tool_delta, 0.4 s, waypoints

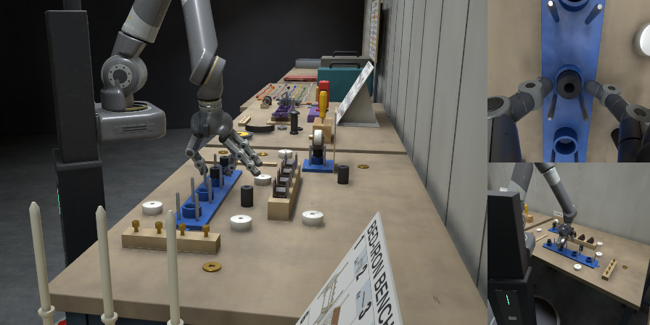R -81 381 1353, 4 98 20, 98 0 -18, 42, tips 0 -34 176, 30 117 163, 0 32 178, -30 120 161. Base. Camera 443, 0 26 97, 100 1 0

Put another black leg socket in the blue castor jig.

R505500476500500500501t500499500i500508494m500500500r500504497 B501500500
